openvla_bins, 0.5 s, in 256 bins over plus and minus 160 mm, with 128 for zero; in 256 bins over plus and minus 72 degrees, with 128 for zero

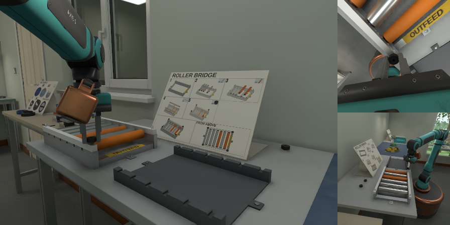R -210 70 596, 1 99 17, 94 -7 34, 24. Camera 248, -1 -99 -16

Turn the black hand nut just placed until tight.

128 128 128 127 129 128 91
